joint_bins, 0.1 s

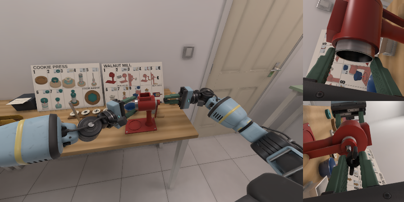R joints 73 50 -33 81 -36 66 -166, 585 -249 156, 19 98 0, -1 0 100, 19. L joints 123 24 -109 99 -31 -22 -138, 608 -83 149, 56 -82 -8, -12 1 -99, 58. Torso joints 391. Base. Camera 204 -29 434, 78 -28 -55, -34 -94 0

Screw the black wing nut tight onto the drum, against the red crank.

127 127 128 130 128 127 128 1 128 128 128 128 128 128 128 112 128 128 128 128
